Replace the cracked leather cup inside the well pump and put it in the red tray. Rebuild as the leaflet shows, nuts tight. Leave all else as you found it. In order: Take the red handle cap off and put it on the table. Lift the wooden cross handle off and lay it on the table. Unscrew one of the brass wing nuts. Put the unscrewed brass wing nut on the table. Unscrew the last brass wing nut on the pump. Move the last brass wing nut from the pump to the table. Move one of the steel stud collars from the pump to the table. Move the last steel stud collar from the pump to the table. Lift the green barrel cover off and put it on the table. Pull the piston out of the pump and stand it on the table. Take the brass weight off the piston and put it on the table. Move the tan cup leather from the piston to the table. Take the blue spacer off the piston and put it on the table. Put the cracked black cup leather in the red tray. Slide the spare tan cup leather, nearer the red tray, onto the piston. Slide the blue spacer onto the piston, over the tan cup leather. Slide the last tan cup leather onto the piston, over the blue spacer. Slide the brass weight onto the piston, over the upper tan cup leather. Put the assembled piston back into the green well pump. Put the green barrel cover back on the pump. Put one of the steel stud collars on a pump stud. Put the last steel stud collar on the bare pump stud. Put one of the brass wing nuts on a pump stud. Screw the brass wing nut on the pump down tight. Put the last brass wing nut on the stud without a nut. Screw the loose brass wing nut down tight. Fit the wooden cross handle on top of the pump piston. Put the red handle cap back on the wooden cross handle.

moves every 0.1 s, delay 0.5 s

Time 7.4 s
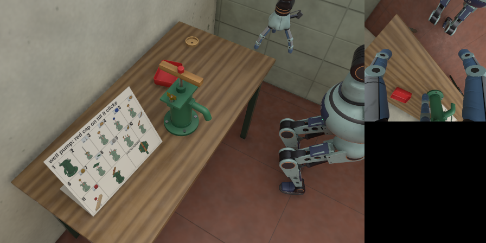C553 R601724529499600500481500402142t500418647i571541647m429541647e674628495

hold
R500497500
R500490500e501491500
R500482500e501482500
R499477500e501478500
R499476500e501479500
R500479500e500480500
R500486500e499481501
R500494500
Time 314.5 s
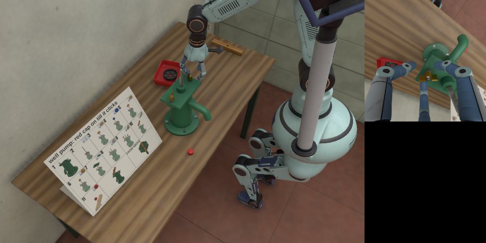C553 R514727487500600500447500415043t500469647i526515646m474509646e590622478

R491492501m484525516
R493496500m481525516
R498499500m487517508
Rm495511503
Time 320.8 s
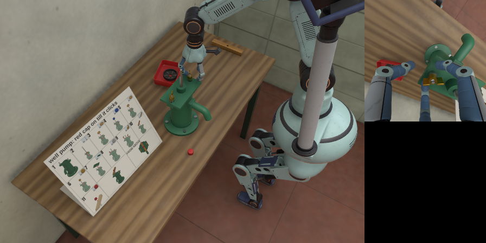C553 R514731490502600500446501416049t500468647i528516647m472516646e587624480

R504499500
R505500500
R506500500
R506500500
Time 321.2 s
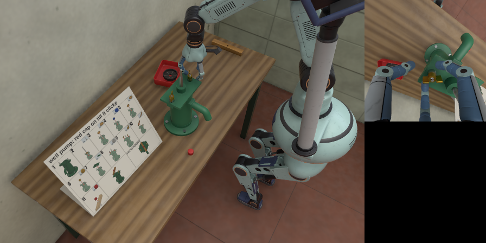C553 R514729489501600501446501416049t500468647i528516647m472516646e588623479

R507500500m503499500
R507501500m506497499
R507501500
R508501500m511494498
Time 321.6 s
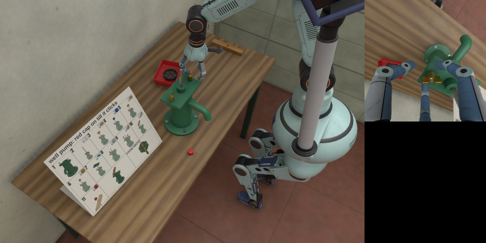C553 R516728489500600500447501415052t500468647i528516647m468518647e590622479

R509501500m513493498
R509501500m517491497
R510501500m520489496
R510502500m523486495
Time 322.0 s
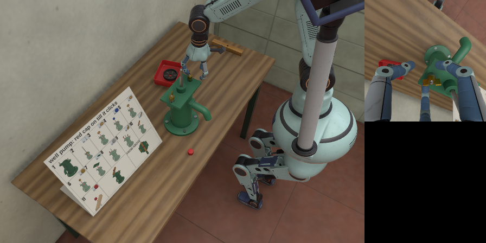C553 R518728489500600500447500415055t500468647i528516647m463521648e592621479

R511502500m527484493
Rm530482492
Rm534480491
Rm537478489
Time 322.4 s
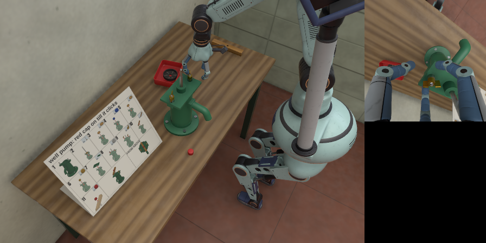C553 R520728489499600500447500415060t500468647i528516647m458525649e594621478

Rm539476487
Rm542475485
Rm544473484
Rm545472482
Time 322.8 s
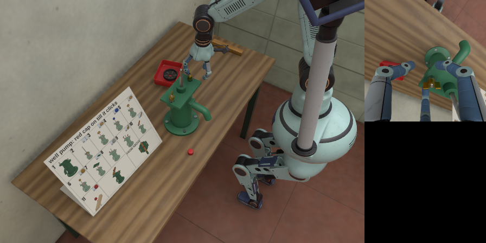C553 R520728489499600500447500415061t500468647i528516647m456526648e595620478

Rm546472480
hold
R511501500
Rm544473480
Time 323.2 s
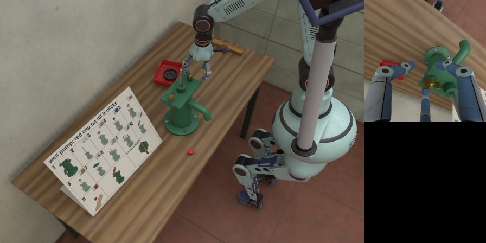C553 R520728489499600500447500415060t500468647i528516647m458525648e595620478

R512501500
R514501499
R516501499
R518501499
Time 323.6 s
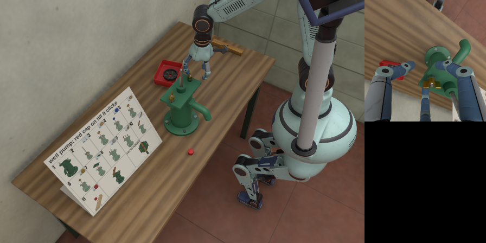C553 R520728489499600501447500415059t500468647i528516647m459524648e595620478

R503499500500500500500
R501500501500500499500
hold
R509500500
